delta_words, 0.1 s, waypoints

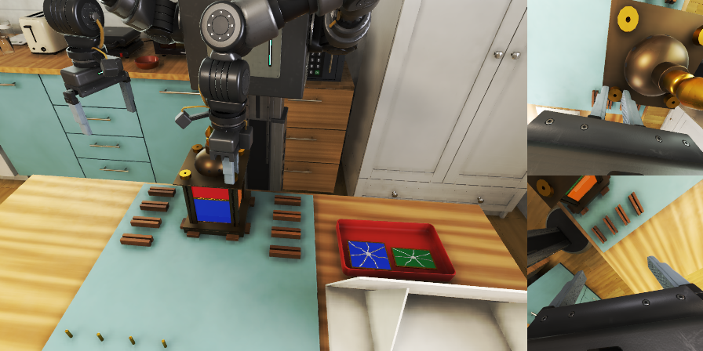R -344 337 624, 0 100 0, -49 0 -87, 110. L -66 416 522, -1 100 0, 17 0 99, 24. Base. Camera 610, 0 63 78, 100 -1 0

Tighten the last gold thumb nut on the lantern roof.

R down 1 near 1 tipaway 0 open 1 L near 1 cw 29 close 9 B500500501
